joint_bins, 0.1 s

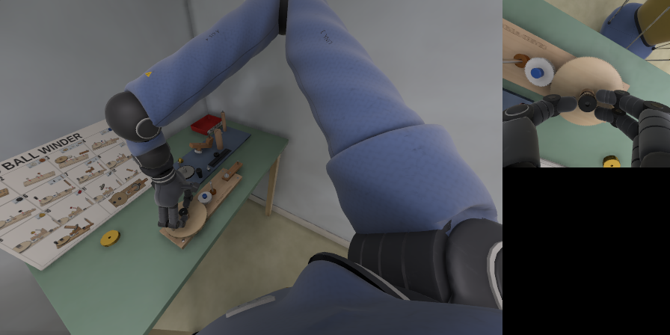R joints 114 17 -108 132 -67 11 58, 498 30 66, -1 0 -100, -83 56 1, 28, tips 0 -26 158, 15 24 161, -15 24 160. Torso joints 589. Base. Camera 129 -40 577, 63 -32 -70, -45 -89 0

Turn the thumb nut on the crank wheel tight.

129 127 127 128 128 128 92 46 128 128 128 128 128 128 128 128 128 128 128 128 128
